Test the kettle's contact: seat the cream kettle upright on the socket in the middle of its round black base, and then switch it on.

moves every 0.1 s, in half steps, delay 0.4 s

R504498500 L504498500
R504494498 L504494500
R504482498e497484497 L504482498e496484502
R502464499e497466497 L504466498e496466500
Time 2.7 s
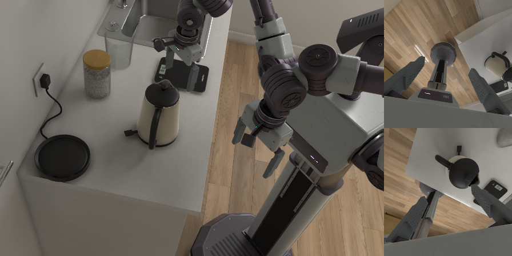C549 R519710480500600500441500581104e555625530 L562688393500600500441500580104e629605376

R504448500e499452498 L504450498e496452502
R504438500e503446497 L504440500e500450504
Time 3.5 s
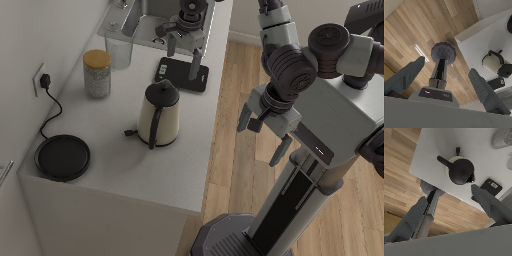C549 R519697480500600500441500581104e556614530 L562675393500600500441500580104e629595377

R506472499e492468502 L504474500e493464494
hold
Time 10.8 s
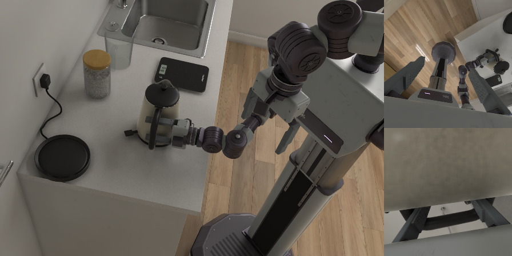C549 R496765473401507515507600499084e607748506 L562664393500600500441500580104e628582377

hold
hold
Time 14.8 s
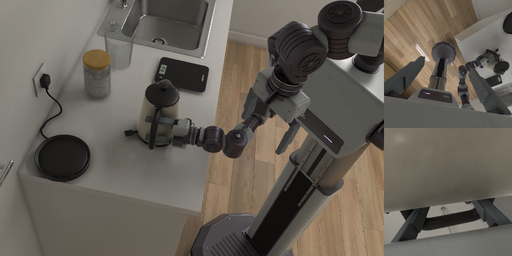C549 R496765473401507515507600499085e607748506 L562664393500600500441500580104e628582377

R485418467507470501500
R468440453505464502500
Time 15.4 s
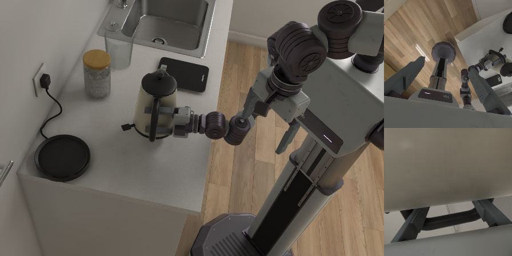C549 R494750470400509501509600500085e605746514 L562664393500600500441500580104e629581376

R466494459509464505500
R467492462509464505500
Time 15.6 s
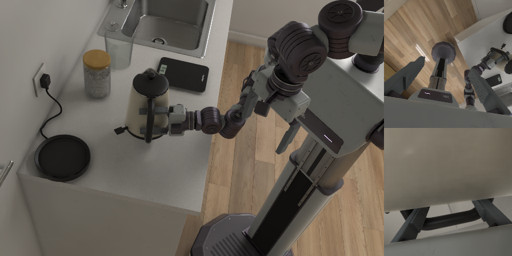C549 R489749464401508488508600501085e598744520 L562664393500600500441500580104e629581376

R466492465509464505500
R464492470509464505500
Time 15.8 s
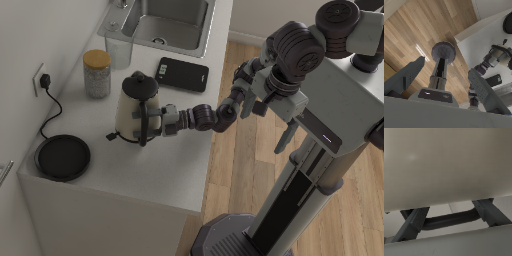C549 R485749459403508475508600501086e589740527 L561664393500600500441500580104e629582376

R463492471509464505500
R462492474509464505500
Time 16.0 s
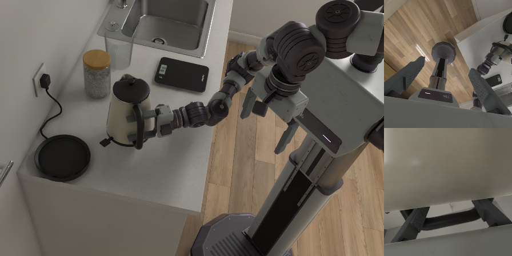C549 R481749455407507463507600502086e582736532 L561664393500600500441500580104e629582376

R460490474507464506500
R459490477508464507500
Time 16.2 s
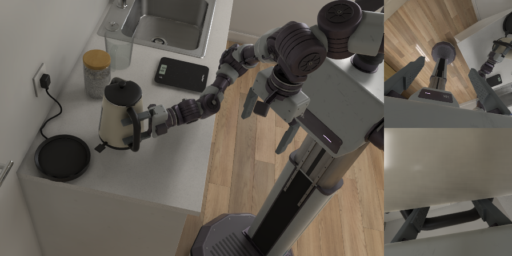C549 R478750451413507452507600503086e575731537 L562664393500600500441500580104e629581376

R459490477506464508500
R455490479506464508500
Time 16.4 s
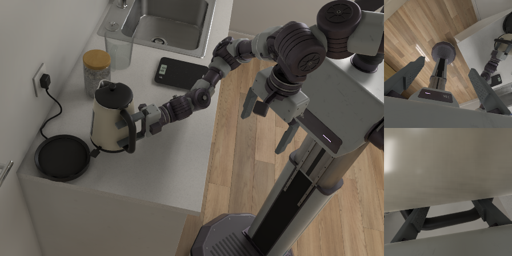C549 R474750448420508441507600504086e568726539 L561664393500600500441500580104e629582376

R451488479505466506500
R443488480506466508500
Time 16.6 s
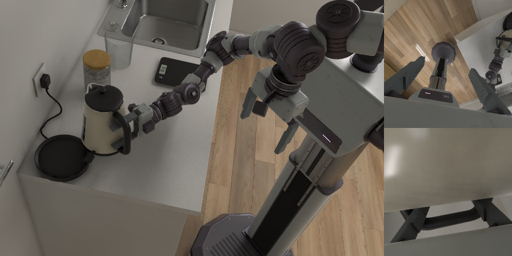C549 R470751445428508431506600505086e561722540 L561664393500600500441500580104e629582376

R442488478506466508500
R443488482504472509500
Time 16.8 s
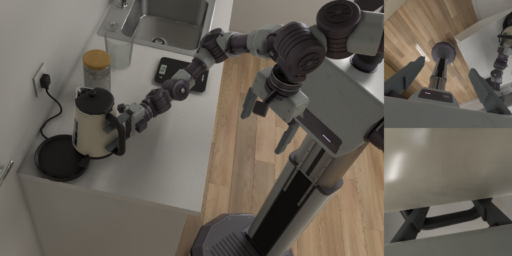C549 R466751443438507422505600505087e555719539 L561664393500600500441500580104e629581376

R450486483504478509500
R466488487504486509500
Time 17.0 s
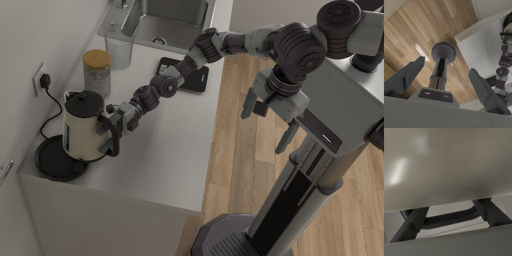C549 R461751440448508415505600506088e548717536 L561664393500600500441500580104e629581376

R479486492504492509500
R492486497
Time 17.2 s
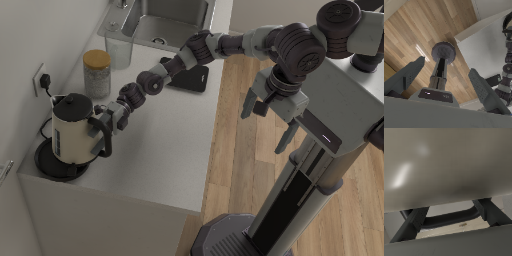C549 R456752438459508409504600507088e541716531 L561664393500600500441500580104e629581376

hold
hold
